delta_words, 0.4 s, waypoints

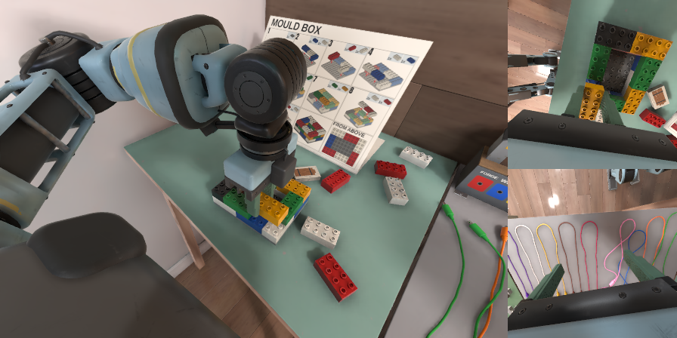R 465 222 -113, 1 100 -1, -82 1 57, 110. L 12 299 230, -1 100 0, 61 0 79, 31. Base. Head 35 44. Camera 378, 0 69 72, 100 0 0

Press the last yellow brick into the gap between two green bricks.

R right 0 L right 1 down 5 near 4 tipaway 0 close 31 B500500500
